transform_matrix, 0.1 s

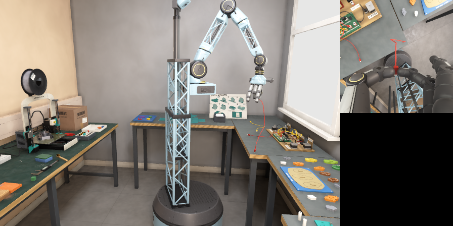R 434 -256 370, -7 -7 -100, -75 -66 10, 5, tips 0 -16 157, 30 94 176, 0 12 160, -30 95 176. Base. Camera -506 -1774 635, 19 96 -21, 98 -19 0
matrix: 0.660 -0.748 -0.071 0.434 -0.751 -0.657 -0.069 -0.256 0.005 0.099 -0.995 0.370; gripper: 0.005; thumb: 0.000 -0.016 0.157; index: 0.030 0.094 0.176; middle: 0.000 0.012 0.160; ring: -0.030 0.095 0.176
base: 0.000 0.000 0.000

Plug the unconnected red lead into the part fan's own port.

matrix: 0.659 -0.749 -0.071 0.464 -0.752 -0.655 -0.069 -0.227 0.005 0.099 -0.995 0.367; gripper: 0.000; thumb: 0.000 -0.008 0.153; index: 0.030 0.095 0.176; middle: 0.000 0.002 0.155; ring: -0.030 0.096 0.176
